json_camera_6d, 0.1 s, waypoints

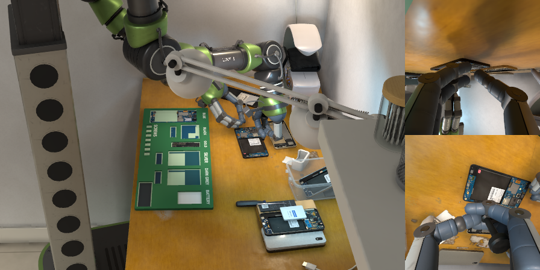R 173 4 1689, -8 70 71, -48 -65 59, 0, tips 0 4 125, 12 -1 128, -12 4 128. L 106 -42 1817, 64 76 -8, 65 -50 57, 4, tips 0 11 146, 12 -10 147, -12 -10 147. Base. Camera 1054, 0 -81 -58
{"right": {"position": [0.173, 0.004, 1.689], "rotation": [-0.875, 0.293, -0.385, -0.478, -0.646, 0.595], "gripper": 0.000, "thumb": [0.000, 0.004, 0.125], "index": [0.012, -0.001, 0.128], "middle": [-0.012, 0.004, 0.128]}, "left": {"position": [0.106, -0.042, 1.817], "rotation": [-0.396, 0.419, 0.817, 0.654, -0.495, 0.571], "gripper": 0.004, "thumb": [0.000, 0.011, 0.146], "index": [0.012, -0.010, 0.147], "middle": [-0.012, -0.010, 0.147]}, "base": [0.000, 0.000, 0.000]}

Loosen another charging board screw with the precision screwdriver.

{"right": {"position": [0.177, 0.002, 1.690], "rotation": [-0.902, -0.240, 0.358, 0.422, -0.661, 0.620], "gripper": 0.000, "thumb": [0.000, 0.018, 0.112], "index": [0.012, -0.015, 0.119], "middle": [-0.012, -0.007, 0.121]}, "left": {"position": [0.105, -0.041, 1.818], "rotation": [-0.404, 0.414, 0.816, 0.655, -0.491, 0.574], "gripper": 0.005, "thumb": [0.000, 0.012, 0.146], "index": [0.012, -0.012, 0.148], "middle": [-0.012, -0.010, 0.146]}, "base": [0.000, 0.000, 0.000]}
